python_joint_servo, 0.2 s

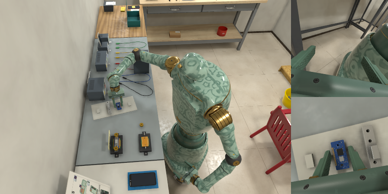R joints 81 66 -75 103 -106 84 -72, 500 -281 876, 6 41 -91, 99 -16 0, 41. L joints -10 30 -13 67 141 -80 73, 238 224 565, 21 -91 -34, -96 -25 7, 110. Torso joints 253. Base. Camera 724 615 2029, -29 -58 -76, -90 44 1
right.servo_j([1.405, 1.144, -1.314, 1.798, -1.846, 1.463, -1.249])
right.gripper.move(0.041)
left.servo_j([-0.175, 0.526, -0.224, 1.168, 2.456, -1.397, 1.269])
left.gripper.move(0.110)
torso.move(0.253)
base.move(0.000, 0.000, 0.000)

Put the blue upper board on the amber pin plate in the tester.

right.servo_j([1.406, 1.143, -1.314, 1.800, -1.847, 1.464, -1.247])
right.gripper.move(0.001)
